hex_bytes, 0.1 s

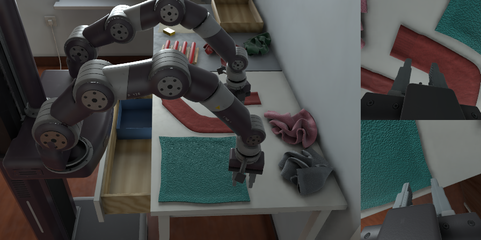R 207 815 620, 5 100 3, 99 -5 -17, 37. L 216 803 933, 8 100 1, -94 8 -32, 35. Base. Camera 1015, 1 67 74, 100 -2 0

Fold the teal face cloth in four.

7F480C82A8247EC7809B58A085D81D7BF7EE8CCA0E800800800
